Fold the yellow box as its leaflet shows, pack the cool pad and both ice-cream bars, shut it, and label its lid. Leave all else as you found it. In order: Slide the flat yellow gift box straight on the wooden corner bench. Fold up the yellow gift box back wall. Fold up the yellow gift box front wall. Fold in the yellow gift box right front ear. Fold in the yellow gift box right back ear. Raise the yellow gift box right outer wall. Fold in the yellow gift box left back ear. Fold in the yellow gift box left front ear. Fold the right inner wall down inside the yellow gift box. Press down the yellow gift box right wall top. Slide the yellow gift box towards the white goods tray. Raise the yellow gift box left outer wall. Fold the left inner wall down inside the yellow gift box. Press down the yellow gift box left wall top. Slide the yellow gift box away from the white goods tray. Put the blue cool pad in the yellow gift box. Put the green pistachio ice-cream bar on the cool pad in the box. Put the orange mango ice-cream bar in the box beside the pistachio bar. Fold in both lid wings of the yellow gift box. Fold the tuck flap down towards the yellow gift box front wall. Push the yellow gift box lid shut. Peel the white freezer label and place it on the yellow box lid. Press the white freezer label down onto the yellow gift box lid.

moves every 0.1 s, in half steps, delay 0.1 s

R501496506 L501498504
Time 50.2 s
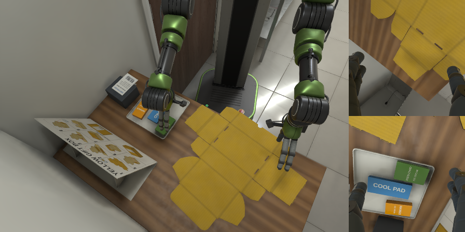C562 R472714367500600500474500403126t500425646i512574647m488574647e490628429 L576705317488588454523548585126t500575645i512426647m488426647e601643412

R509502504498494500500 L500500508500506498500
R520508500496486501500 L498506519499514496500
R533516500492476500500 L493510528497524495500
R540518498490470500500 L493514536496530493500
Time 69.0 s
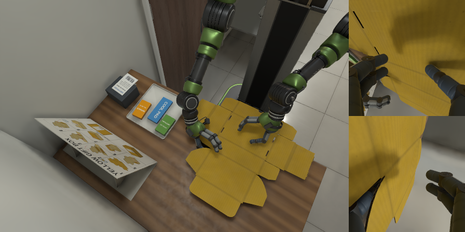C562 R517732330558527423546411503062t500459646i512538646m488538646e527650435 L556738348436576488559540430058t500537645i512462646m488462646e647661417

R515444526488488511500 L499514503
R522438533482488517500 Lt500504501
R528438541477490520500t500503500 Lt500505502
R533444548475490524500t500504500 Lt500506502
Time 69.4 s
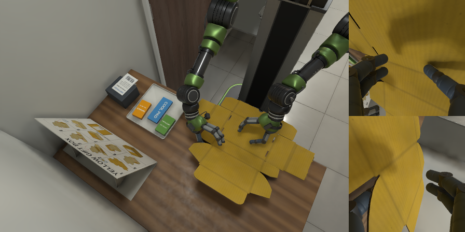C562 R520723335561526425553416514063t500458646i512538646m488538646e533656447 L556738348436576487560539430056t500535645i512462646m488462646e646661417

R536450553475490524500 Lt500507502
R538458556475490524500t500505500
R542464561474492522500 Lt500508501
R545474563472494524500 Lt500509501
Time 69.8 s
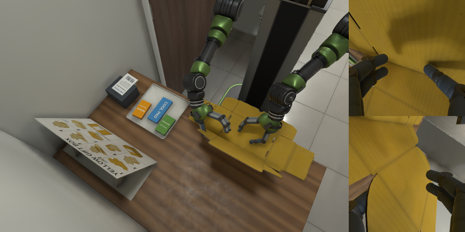C562 R526716344561524425563427528061t500460646i512538646m488538646e542660462 L556738348436576487560539430056t500536645i512462646m488462646e646661416

R549484568472496524500
R547494569473496521500 Lt500510501
R546502568472498519500 Lt500510501
R542508561474500515500 Lt500511501
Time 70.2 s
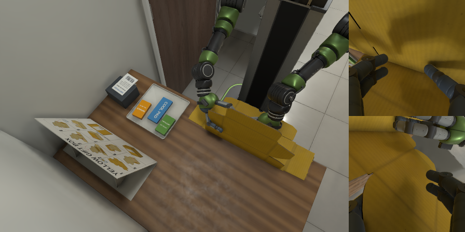C562 R533714355561520423570441540061t500460646i512538646m488538646e549661476 L556738348436576487560539430057t500537645i512462646m488462646e646661416

R536512553478500515500
R528512537485502510500t500504499 Lt500511501
R517508522 Lt500512501
hold
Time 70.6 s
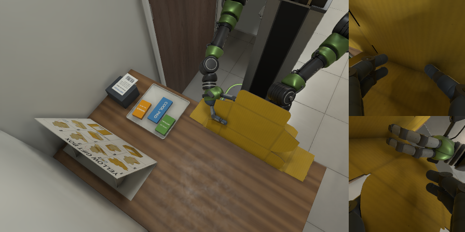C562 R538715362559515421574450545060t500461645i512538646m488538646e553660483 L556738348436576487560539430058t500537645i512462646m488462646e646661416

R505502504499500503500t500503500 Lt500512501
Lt500513501
hold
Lt500514501
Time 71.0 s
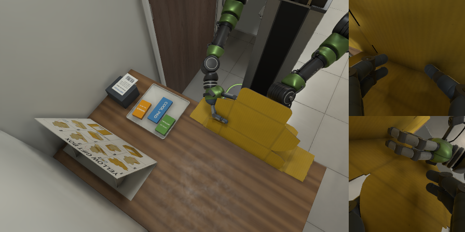C562 R539716363559515421574451546060t500461645i512538646m488538646e553660484 L556738348436576487560539430058t500537645i512462646m488462646e646661416

hold
Rt500503500 Lt500514501
Lt500515501
hold
Lt500515501
Lt500515501
Rt500502500 Lt500516501
R499500496502500499500t500502501
R494498492503500498500
R486496483505498494500 Lt500516500
R471492464514496488500
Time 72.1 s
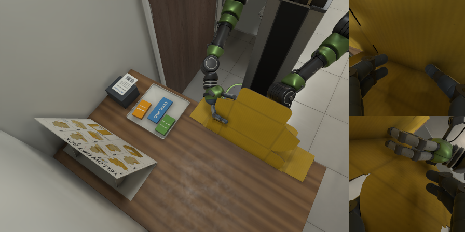C562 R538715362559515421574450546061t500460646i512538646m488538646e553661483 L556738349436576487560539430059t500539646i512462646m488462646e646661416

R454488447523496480500
R443492437530498477500
R436498437535504476500t500501499
R433506444537508480500t500500499
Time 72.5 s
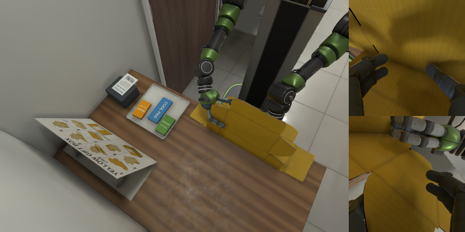C562 R531713355563517424566437541059t500462646i512538646m488538646e547661471 L556738349436576487560539430059t500539646i512462646m488462646e646661416

R433510451536512482500
R429516466530514484500t500499500 Lt500516500
R421520483524514486500t500499500
R412520506520514487500t500499500
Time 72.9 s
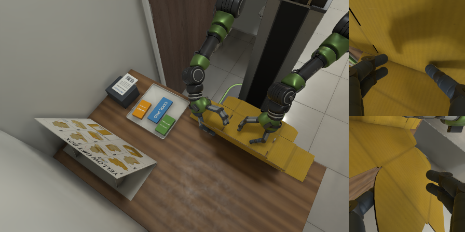C562 R520715347560525424561424524059t500462645i512538646m488538646e540660461 L556738349436576487560539430059t500539646i512462646m488462646e646661416

R409514523519514485500t500499500
R414508534517512486500
R426504533514510488500 Lt500517499
R451502524509506492500
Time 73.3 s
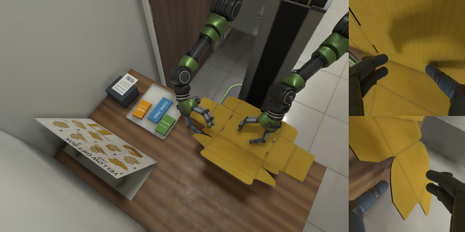C562 R505718351557528423556418511060t500461645i512538646m488538646e535659458 L556738349436576487560539430059t500539646i512462646m488462646e646661416

hold
R492500503502502499500 Lt500516500
hold
R502500499
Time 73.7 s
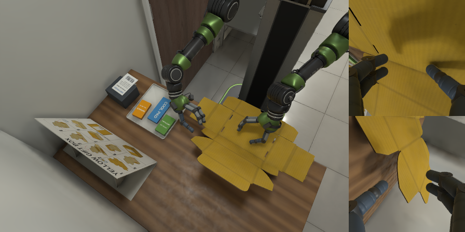C562 R500718353556528422554416508060t500461645i512538646m488538646e534659458 L556738349436576487560539430060t500540645i512462646m488462646e646661416

hold
R508498509503502498500 L504508499t500502501i500502500m500502500
R520496533507506493500 L504498499t500494500i500506500m500506500
R534492561513510487500 L504484499t500484498i500512499m500512499
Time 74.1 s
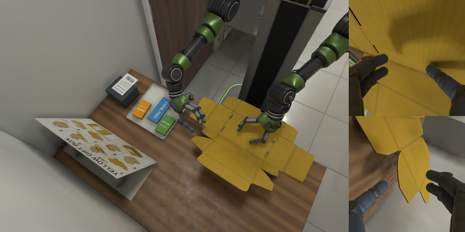C562 R501718354555529422553416507060t500461645i512538646m488538646e536659459 L556738348436576487560539430058t500538645i512463646m488463646e646661417

R548488588516514482500 L501468502t500473493i500521496m500521496
R559484605520518479500 L501460502506500498500t500479494i500517496m500517496
R565486610521522478500 L504468499514498493500t500509502i500494501m500494501
R574494605524526479500 L503480493524498486500t500515505i500489503m500489503
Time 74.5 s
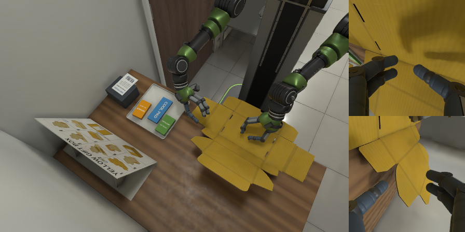C562 R508716368551531420545411494060t500461645i512538646m488538646e548661473 L556734348436576489560540431016t500515640i512482643m488482643e647661417

R585508590523528480500 L500492486534500482500
R596520577521530481500 L499500481540502480500t500503502i500498501m500498501
R605528569519530482500 L500502478544504482500
R608532567519530485500 L501502480546506486500t500498500i500502500m500502500
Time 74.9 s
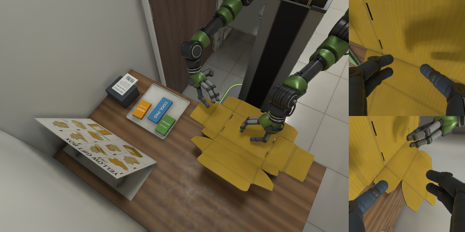C562 R522718383542537417532408476060t500461645i512538646m488538646e562659489 L556733346444583504564547439042t500530645i512471647m488471647e638661410

R610532566517530486500 L503502479547508490500t500487497i500511498m500511498
R604532560515528490500 L504504481543510495500t500495499i500503499m500503499
R597530547514524493500 L505512482537508497500t500487496i500510497m500510497
R589528534511522495500 L503520486526506499500t500505501i500497501m500497501
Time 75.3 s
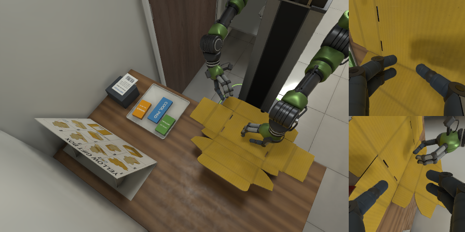C562 R539723393530543415520410462060t500461645i512538646m488538646e565654506 L557733343449581528564558450028t500522644i512477645m488477645e629660399

R583528523509518496500 L502528492t500506502
R580528518505516497500 L501528497506502498500
R580528518502514496500 L501524502
R577530513499512496500 L501516502
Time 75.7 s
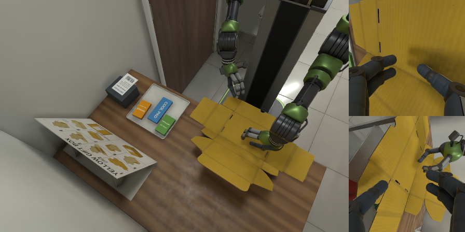C562 R553728396522547414514412455060t500461645i512538646m488538646e551651515 L557738342450579536564562454034t500526645i512475646m488475646e626658394

R571538508498508497500 L501510502
R560546493498506497500
R549550476
R538542457 Lt500505501
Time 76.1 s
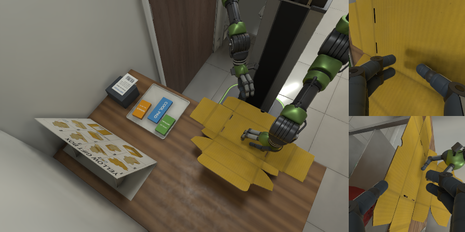C562 R564735397518545413510411456060t500461645i512538646m488538646e539653510 L557739342450579536564561454032t500523644i512474646m488474646e625658394

R530528441
R524514433 Lt500506502
R518504437 Lt500507502
R512494451 Lt500508502
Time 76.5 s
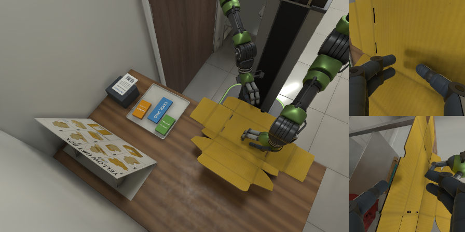C562 R569739387518545413509411456060t500461645i512538646m488538646e541657500 L557739341451579536564561454031t500523644i512474646m488474646e625658394

R505480472503500501500
R502466484504502502500 Lt500509503
R499452491506504501500 Lt500510503
R495444489506504501500 Lt500511503
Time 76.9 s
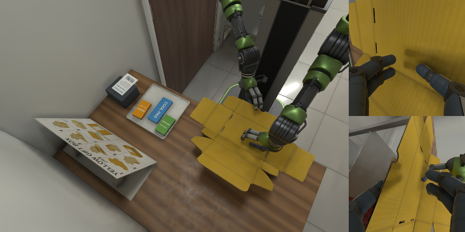C562 R570736382518547413509412454062t500459645i512538646m488538646e541658498 L557739341451579536564561454032t500523645i512474646m488474646e625658394

R490442482508504502500
R486446476508504502500 Lt500512503
R483452471508504502500t500503500 Lt500514503
R480460467506504501500t500504500 Lt500515503
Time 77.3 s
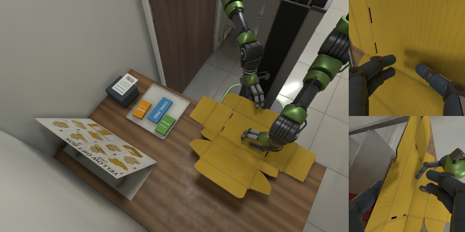C562 R568728380515551415509414450063t500458645i512538646m488538646e542658498 L557738341451579536564561453030t500522644i512474646m488474646e625658393

R478466464506504501500t500505500 Lt500517503
R477472462506504501500 Lt500519504
R475478459506504501500t500506500 Lt500520504
R474482458504504502500t500507500 Lt500522504
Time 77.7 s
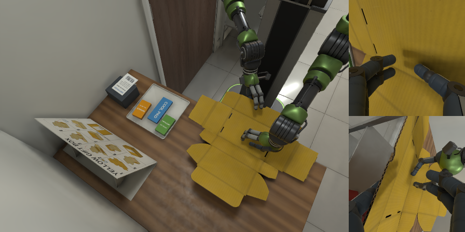C562 R565723375513554417508416446064t500457646i512538646m488538646e544659494 L557737340450579535564561453028t500520643i512474646m488474646e625658393

R472486456504504502500t500508500 Lt500524505
R472492456504504502500 Lt500526505
R472498451504504502500t500509500 Lt500528505
R472504451504504502500t500510499 L507524517t500529505
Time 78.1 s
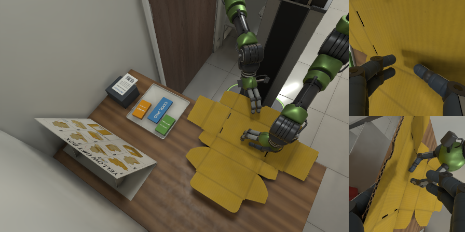C562 R561721370511557419507418443064t500457646i512538646m488538646e546660488 L556736340450579535564561453028t500519643i512474646m488474646e625658393

R471508450504502502500 Lt500531505
R474508455503502501500t500511499 Lt500532504
R480506460501502502500t500511500 Lt500532504
R486504469 Lt500533504
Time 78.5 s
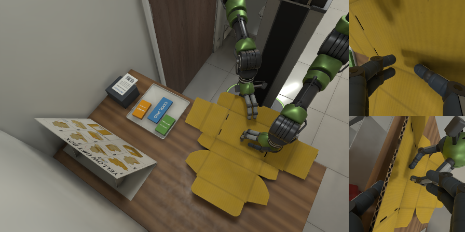C562 R557723365509561421506420440063t500458645i512538646m488538646e547661482 L555736339449579534563561452029t500520644i512474646m488474646e625658393

Rt500511500 Lt500534504
Rt500512500
Lt500535503
R497496485497496502500 Lt500535503
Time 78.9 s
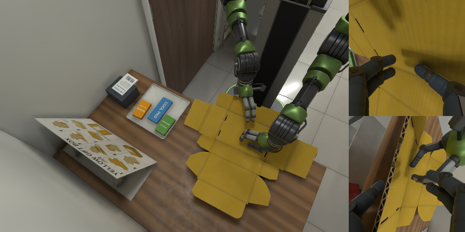C562 R556724364508561422505421439062t500459646i512538646m488538646e548661481 L555735339449579534563561452029t500521644i512474646m488474646e625658393

R499492491t500513499 Lt500536502
R500490510495490503500 Lt500537502
R501486533496486505500
R498488557498482504500 Lt500539502
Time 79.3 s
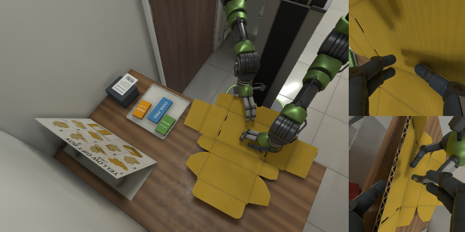C562 R556724365510561421507421439060t500461646i512538646m488538646e547661484 L555736339449579534563561452029t500520644i512474646m488474646e625658393

R492494571499480506500
R485504578499478506500
R479512580499478506500
R477516573501480504500t500507498
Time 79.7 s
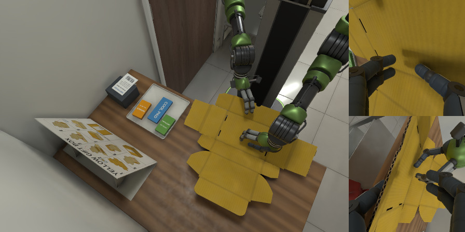C562 R555724376517561423516421441057t500464646i512538646m488538646e548659495 L555736340449579535563561453031t500523644i512474646m488474646e625658393

R481514564501484504500
R485510546501488504500t500504499
R492506527t500503499
R498502511501496502500t500502499 Lt500533501
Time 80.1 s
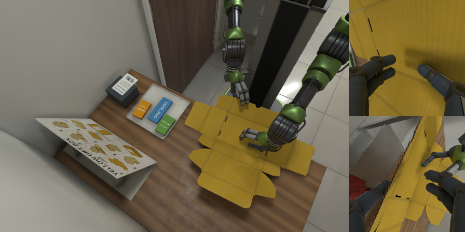C562 R551726386523561424522421443055t500465645i512538646m488538646e551657501 L555737341450579535563562453035t500527645i512474646m488474646e625658393

Rt500501499
Rt500501500
Rt500501500 Lt500531501
R503498498498500501500t500501500
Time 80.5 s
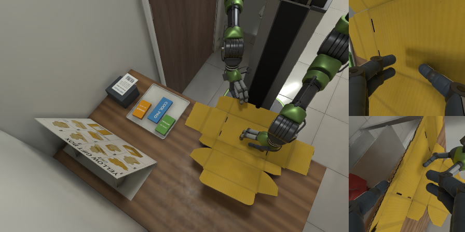C562 R551727387523562425523421443059t500462645i512538646m488538646e551657502 L555737341450579536563562453036t500528645i512474646m488474646e625658393

R513498494493496500500
R525498488487490499500t500502500 Lt500530501
R541498479479484497500 L512520507
R553500471473482496500 L509522506
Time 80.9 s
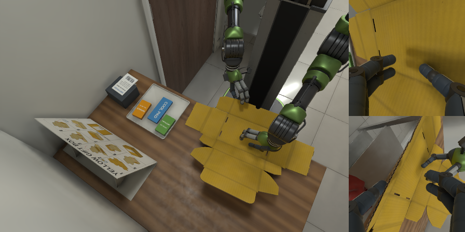C562 R553727386526558423524419447062t500459646i512538646m488538646e550657502 L556737341450579536564561453039t500530646i512474646m488474646e625658393

R558502465471480496500 L509522506t500526500
R560502464469480497500t500505499 Lt500525501
R559502462469482497500t500506499 L509524506
R556502465469484497500 Lt500524501
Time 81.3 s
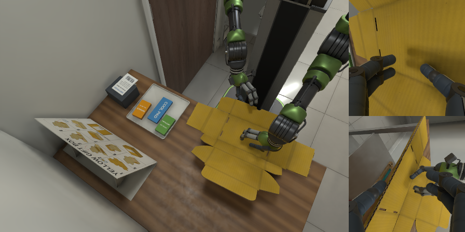C562 R563727381536544418527411464062t500459645i512538646m488538646e548657501 L556737341450579535564561453038t500530646i512474646m488474646e625658393

R544496465476486497500t500506500 L507522507t500524501
R528490466482490498500t500506500 Lt500524501
R512484468490492500500 Lt500523502
R499482470
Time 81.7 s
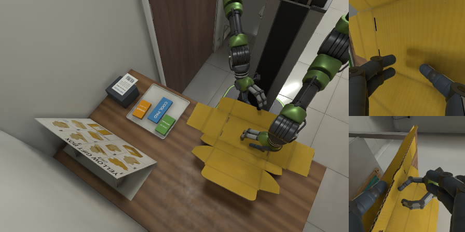C562 R570726376542533415528407478061t500460645i512538646m488538646e547658498 L556738341450579535564561453037t500529646i512474646m488474646e625658393

R491482470497496499500
R488482467t500505500 Lt500522502
R486484466500498500500
R486488466500498500500 Lt500522502
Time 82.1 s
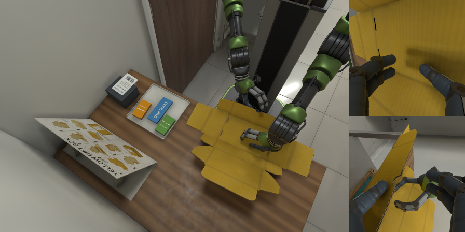C562 R569723372544532416528406480060t500461645i512538646m488538646e548659495 L556738341450579535564561453037t500529646i512474646m488474646e625658393

R484490465500498500500 Lt500521502
R484494465498496501500
R482498466t500504500
R484502465 Lt500521503
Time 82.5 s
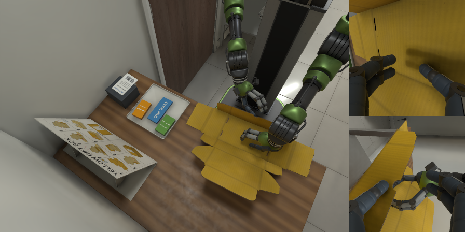C562 R566722367546532417529406480059t500462645i512538646m488538646e549660490 L556738341450579535564561453037t500528646i512474646m488474646e625658393

R485506467500498500500t500502500 Lt500520503
R484510470501498502500t500500501
R484512470
R486514473501498502500t500498500
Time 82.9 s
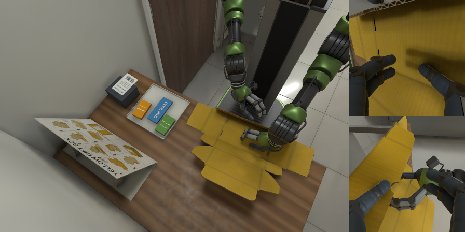C562 R564723362547532417529406480057t500464646i512538646m488538646e549660485 L556738341450579535564561453036t500527646i512474646m488474646e625658393

R488512479t500498500
R491510487t500497500 Lt500520502
Rt500497500
Rt500496500
